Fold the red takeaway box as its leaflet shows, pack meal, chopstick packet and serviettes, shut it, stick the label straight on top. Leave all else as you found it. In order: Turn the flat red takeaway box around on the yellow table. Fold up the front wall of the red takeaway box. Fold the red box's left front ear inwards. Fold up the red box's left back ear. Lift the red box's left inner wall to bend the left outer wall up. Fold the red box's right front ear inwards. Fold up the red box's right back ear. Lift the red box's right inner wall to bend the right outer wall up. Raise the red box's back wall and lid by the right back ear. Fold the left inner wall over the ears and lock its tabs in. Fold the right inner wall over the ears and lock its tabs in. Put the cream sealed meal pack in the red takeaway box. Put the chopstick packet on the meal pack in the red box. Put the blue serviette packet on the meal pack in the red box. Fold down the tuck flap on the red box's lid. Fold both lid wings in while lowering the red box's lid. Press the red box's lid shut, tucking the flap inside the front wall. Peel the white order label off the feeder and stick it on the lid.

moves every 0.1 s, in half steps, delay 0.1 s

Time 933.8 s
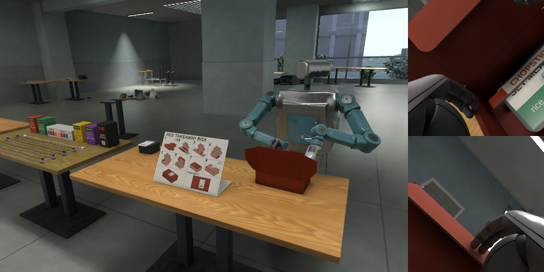C517 R588632580450537422480407468043t515522624i521578624m504582625e568620679 L634653572501600502557498582055t515487624i521416626m504419624e719622588

R497510495i500494501m500491500
Ri500495501m500491500
Ri500495500m500492499
Rm500493499
R495506497
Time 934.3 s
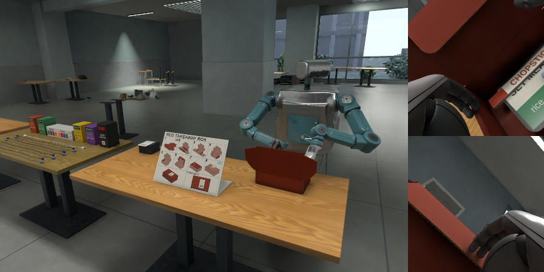C517 R588632580450537422480407468035t515522624i521571625m504573625e569621679 L634653572501600502557498582055t515487624i521416626m504419624e719622588

Rt500496500i500503500m500501500
R499502502t500491500i500510500m500508500
R502496508t500489500i500512500m500513500
R508486517m500513500
R517480527m500510500
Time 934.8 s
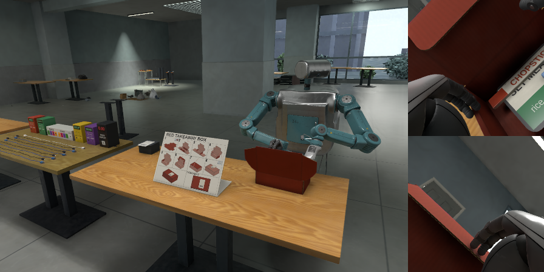C517 R589632582450538422480407468053t515513624i521581625m504581625e568621679 L634653572501600502557498582055t515487624i521416626m504419624e719622588

R525482537m500504500e492500508
R528486547m500497500e492502510
R525492552502500500500e492504516 L502512501
R513498554505500497500e486504526 L502506501
R479498550513498493500e465488543 L504494499498500500500
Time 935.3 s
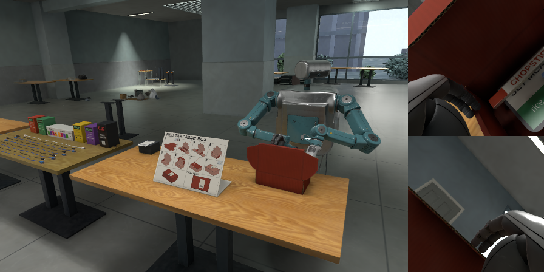C517 R595627594451539422479408467058t515510624i521584625m504584625e566621682 L634653572501600502557498582055t515487624i521416626m504419624e719622588

R443496544520496489500i499499500e445468562 L507480494497500503500
R415492539525494486500e432448578 L519468483491502506500t500502500i500502500
R404492535527494483500m500499500e433436588 L532464472486502510500
R401490532527494483500e440428592 L544464461482504512500
R402490528529492483500i501500500e455426587 L549462455479506515500
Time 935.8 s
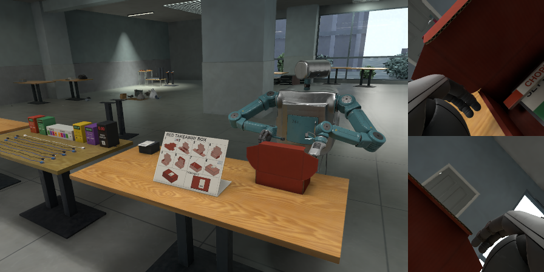C517 R577627605460559430471420448058t515510624i521583625m504584625e552612699 L639647567496600494558507581057t515489624i521417626m504417625e725620587

R408494512529494485500e467430568 L546462452479506517500
R414496492529494485500 L535462448479504517500
R421500471529496485500 L515460443479504515500
R429502459529496485500 L498460439479504515500
R444502446523494486500 L485460436481504515500
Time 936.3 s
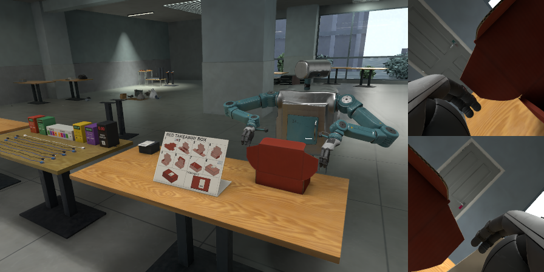C517 R555626604473580447465441428058t515510624i522583625m504583625e544595714 L647636553481595476559530575057t515489624i521417626m504417625e742614588

R458500436516494490500 L479464437483504514500
R468500427511494495500e508480438 L466472442488506511500
R475500428507494496500e511480436 L456480443492506508500
R482500441503496497500 L446488447495506505500
R488502460504498499500 L447492451497506503500
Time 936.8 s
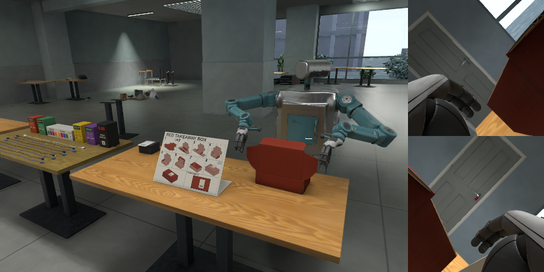C517 R545626587482588457465453419058t515510624i522583625m504583625e545588701 L638628536470590467559545568057t515489624i521417626m504417625e737613586

R493502481 L458494463496504501500
R499500494 L472496476
L487498489
L497498497499500502500
hold
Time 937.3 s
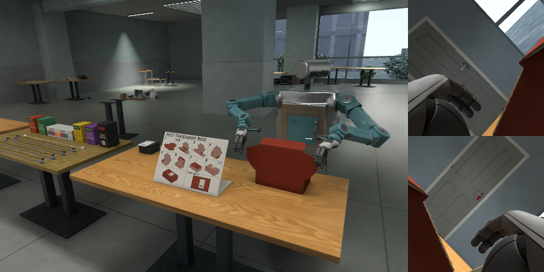C517 R544626583482589458466454418058t515510624i522583625m504583625e547587695 L630627529469589466560546565057t515489624i521417626m504417625e727612584

hold
hold
hold
R500502502
hold
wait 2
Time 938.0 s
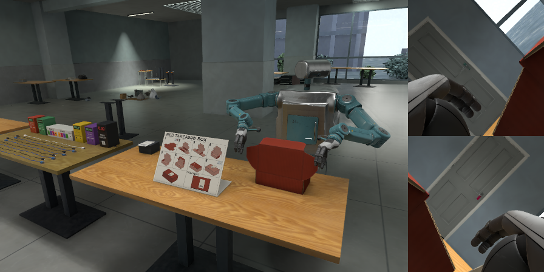C517 R544627584482589458466454418058t515510624i522583625m504583625e547587696 L630627529468588465560547565057t515489624i521417626m504417625e727613584

R504500499 L496500501
R507500496 L491500504
R515500492 L485500508500502500500e493496496
R517500492 L484502510
R517500494 L488502511
R518500498 L494500516
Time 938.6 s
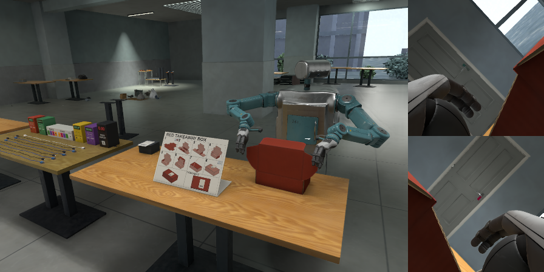C517 R547627583482589458466454418058t515510624i522583625m504583625e547588694 L627627531468588466560547565057t515489624i521417626m504417625e726613583

R520500508 L501500520
R522500515500498500500 L505500528502502500500t501500500
R529500520500494498500 L504500536502506500500
R536500520500490498500e494496518 L504500542500510500500t504500501
R543498518500488500500t505501500e495494514 L499498546500514500500t506499501
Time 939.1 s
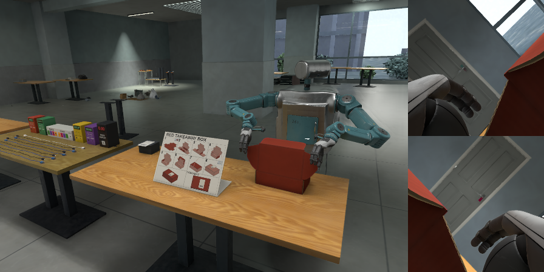C517 R552627585483589457467454417058t511510624i522583625m504583625e547589696 L628627536468589467562546564057t511490624i521417626m504417625e728613584

R548498513500486500500t507501500e497494507 L491498549500516500500t508498501
R551498506500482498500t509502501 L485498549502518501500t509497500
R548500503500482498500 L482500545502518501500t508497500
R547500497500484500500t506502501 L477500542502516500500
R548500495502486500500 L475500543501514498500t504498500
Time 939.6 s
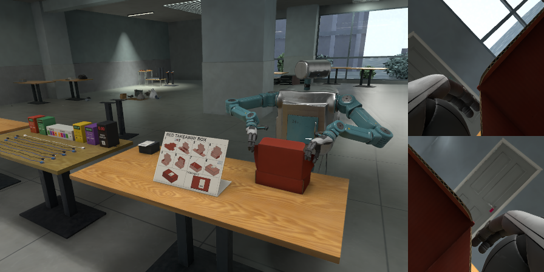C517 R563626589489589455479454414058t515510624i522583625m504583625e546587699 L626627548463588472570547554057t516489624i521417626m504417625e731613585

R547502497502488500500 L481502540500510498500
R544504504502490500500t502502500 L489506542500508500500
R537512516498494499500t500501500i500499500 L501512541t501498500
R531520528496498499500t499506499i499496500m500498500 L513520538499502504500
R525528535492500500500t499510499i499493500m500497500 L521530536496500507500t501498500
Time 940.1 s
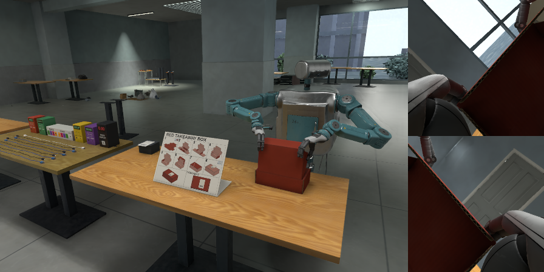C517 R574628589494589455488454412059t517510625i522583625m504583625e546589697 L622628559461589476575546547057t517489624i521417626m504417625e730615585

R523534536488500503500t501511499i500492500m500496500e499538529 L522534534494500510500t501499500
R520538532486500501500t501505500i500496500m500498500 L522538532493500512500t501500500
R517542529486500501500t501504500i500497500m500497500 L521542528493500514500t501501500
R515546527484500502500t501501500i500499500 L518544524493500514500e536534539
R514548523484500502500i500498500m500497500 L515546521493500512500t501502500e530534540
